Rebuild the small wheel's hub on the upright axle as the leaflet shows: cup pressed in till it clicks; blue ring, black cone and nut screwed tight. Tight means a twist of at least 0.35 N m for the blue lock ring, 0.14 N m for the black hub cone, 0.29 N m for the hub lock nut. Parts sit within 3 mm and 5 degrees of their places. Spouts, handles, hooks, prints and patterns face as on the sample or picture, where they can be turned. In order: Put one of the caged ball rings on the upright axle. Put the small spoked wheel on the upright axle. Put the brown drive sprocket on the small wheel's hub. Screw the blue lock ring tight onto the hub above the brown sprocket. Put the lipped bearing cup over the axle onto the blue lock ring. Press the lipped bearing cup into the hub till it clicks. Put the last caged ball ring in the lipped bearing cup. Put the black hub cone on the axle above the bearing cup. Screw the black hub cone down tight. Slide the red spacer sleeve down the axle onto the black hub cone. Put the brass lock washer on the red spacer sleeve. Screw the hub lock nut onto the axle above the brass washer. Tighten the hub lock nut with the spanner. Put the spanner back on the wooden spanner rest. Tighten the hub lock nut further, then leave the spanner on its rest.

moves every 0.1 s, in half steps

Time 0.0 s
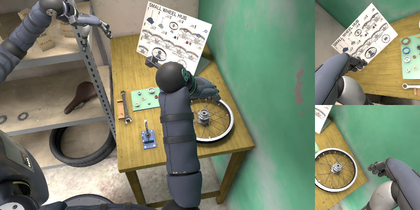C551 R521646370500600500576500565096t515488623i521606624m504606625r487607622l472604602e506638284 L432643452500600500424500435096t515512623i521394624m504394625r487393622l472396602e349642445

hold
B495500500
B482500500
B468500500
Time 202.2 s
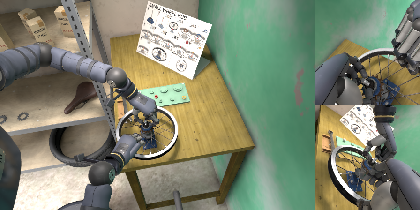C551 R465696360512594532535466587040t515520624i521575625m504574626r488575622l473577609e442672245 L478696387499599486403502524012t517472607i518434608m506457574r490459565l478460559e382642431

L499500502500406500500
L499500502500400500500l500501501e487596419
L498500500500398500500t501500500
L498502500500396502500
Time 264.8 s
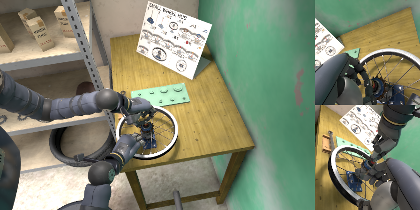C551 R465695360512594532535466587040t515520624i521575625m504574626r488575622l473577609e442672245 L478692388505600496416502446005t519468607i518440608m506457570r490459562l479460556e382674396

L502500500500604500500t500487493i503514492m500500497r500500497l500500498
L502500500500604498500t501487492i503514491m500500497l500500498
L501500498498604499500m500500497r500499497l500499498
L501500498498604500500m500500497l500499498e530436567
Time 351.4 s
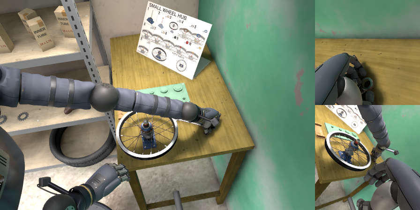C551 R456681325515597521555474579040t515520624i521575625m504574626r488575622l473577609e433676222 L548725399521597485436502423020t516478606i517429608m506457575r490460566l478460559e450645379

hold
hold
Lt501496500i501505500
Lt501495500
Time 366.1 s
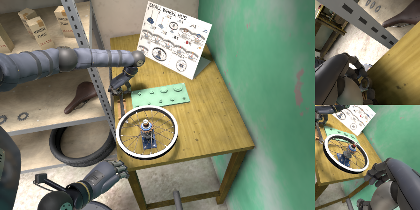C551 R456676325515597521555474579040t515520624i521575625m504574626r488575622l473577609e433671222 L442722450501598479599502515018t519476607i517431608m506455563r490457556l478459552e406642426

Lm500501508r500502507l500501504
Lm500500506r500500504
Lt499500500m500500505r500500502
Lr500500502l500500502
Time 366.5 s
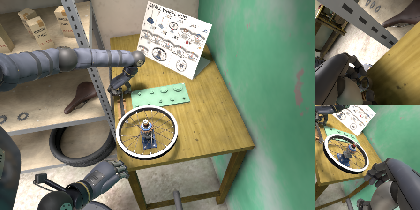C551 R456676325515597521555474579040t515520624i521575625m504574626r488575622l473577609e433671222 L442722450501598479599502515020t517477606i517429608m506456573r490459562l478460556e406642426

L500496498
L500476498502502500500r500500502
L500458498502506500500r500500502l501500501
L503460493502516500500
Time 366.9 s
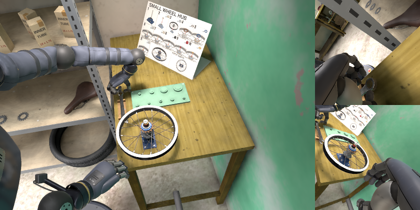C551 R456676325515597521555474579040t515520624i521575625m504574626r488575622l473577609e433671222 L442717450501598480599501513019t517477606i517429608m506457574r490459565l478460558e402640429

L505474487504526499500
L506484482505534497500l500501501
L506490482507536496500
L507492484507536496500
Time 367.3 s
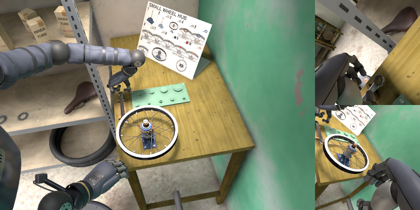C551 R456676325515597521555474579040t515520624i521575625m504574626r488575622l473577609e433671222 L443713446499599484599499489019t517477606i517429608m506457574r490459566l478460559e398638431

L507492484505536497500l501500501e490486509
L506492482506536499500
L506494482508536498500
L506494482507536496500
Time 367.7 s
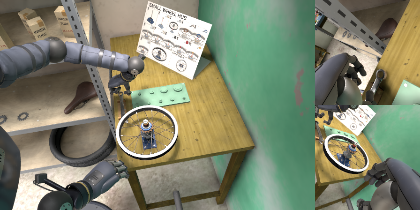C551 R456676325515597521555474579040t515520624i521575625m504574626r488575622l473577609e433671222 L445711443497599490592499462019t517477606i517429608m506457574r490459566l479460559e396635433

L504492483507536496500
L504492483505536497500
L507492484505536497500
L506494482507534496500
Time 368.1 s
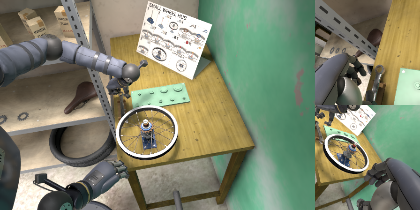C551 R456676325515597521555474579040t515520624i521575625m504574626r488575622l473577609e433671222 L446710439498600495578499438019t517477606i517429608m506457574r490459566l479460560e393634434

L504494483507532496500
L503494487506530499500
L504494491504524499500
L503496493502512500500
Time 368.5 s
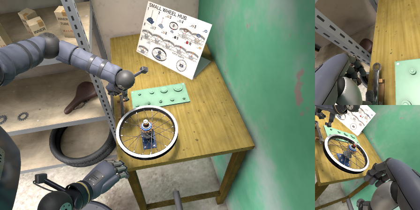C551 R456676325515597521555474579040t515520624i521575625m504574626r488575622l473577609e433671222 L447708437499600500562501422019t517477606i517429608m506457574r490459566l479460560e391632435

hold
L500500500500500500500
hold
hold
Le493510497
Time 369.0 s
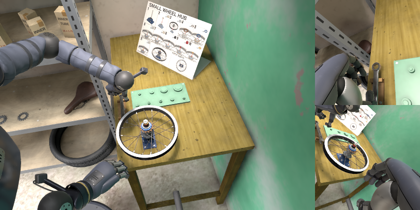C551 R456676325515597521555474579040t515520624i521575625m504574626r488575622l473577609e433671222 L447708436499600501561501421019t517477606i517429608m506457574r490459566l479460560e391632435

Le488526491
Le482536486
Le483538481
Le483540479
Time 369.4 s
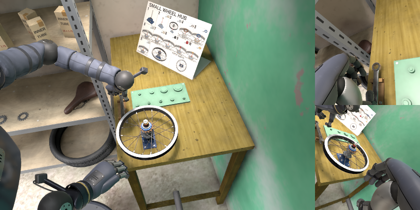C551 R456676325515597521555474579040t515520624i521575625m504574626r488575622l473577609e433671222 L447708436499600500561501421019t517477606i517429608m506457574r490459566l479460560e388639432

Le484542477
Le486544475
Le485544471
Le488544468
